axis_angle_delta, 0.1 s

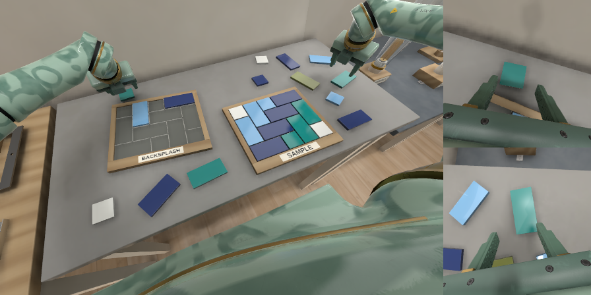R 497 -649 69, 16 -42 -89, -94 -33 -1, 66. L 712 100 53, 54 3 -84, 6 -100 0, 66. Base. Head -23 59. Camera 147 -27 452, 47 -20 -86, -39 -92 0

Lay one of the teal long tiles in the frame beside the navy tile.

right position: -0.5 -2.7 -0.9; rotation: 0.00 0.01 -1.00 3.0
left position: 0.0 0.0 0.0
base: 0.0 0.0 0.0
